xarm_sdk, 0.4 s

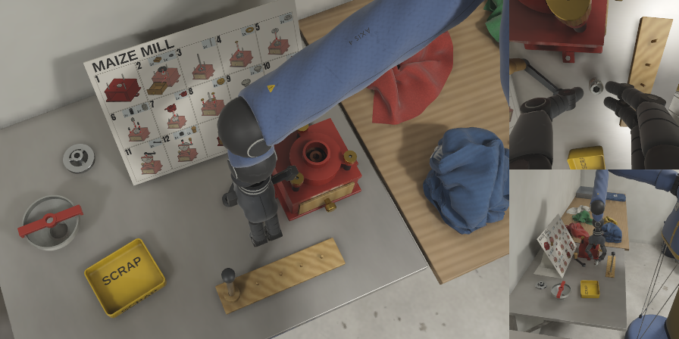R 591 -120 67, -3 1 -100, -99 13 3, 36, tips 0 -30 177, 15 28 178, -15 29 178. Base. Camera 249 67 1213, 35 -19 -92, -50 -86 -1
arm.set_servo_cartesian([590.7, -120.5, 66.7, 178.1, 0.1, -97.6])
arm.set_gripper_position(200)
arm.move_thumb(0.0, -29.8, 176.5)
arm.move_index(15.2, 28.3, 178.1)
arm.move_middle(-15.2, 28.8, 178.3)
base.move(0.0, 0.0, 0.0)

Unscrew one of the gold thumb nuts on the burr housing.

arm.set_servo_cartesian([591.7, -123.5, 147.4, 178.0, -0.2, -99.0])
arm.set_gripper_position(199)
arm.move_thumb(0.0, -29.9, 176.5)
arm.move_index(15.2, 28.9, 178.0)
arm.move_middle(-15.2, 27.8, 178.3)
